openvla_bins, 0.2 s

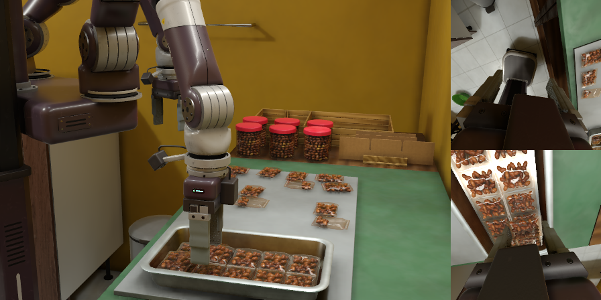R -29 153 896, -1 97 24, -24 23 -94, 65. L -150 -74 1539, -1 97 26, 70 19 -68, 94. Base. Camera 1248, 1 -97 -26

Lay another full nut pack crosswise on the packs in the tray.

127 136 131 126 128 128 154 128 128 128 128 128 128 255 128 128 128
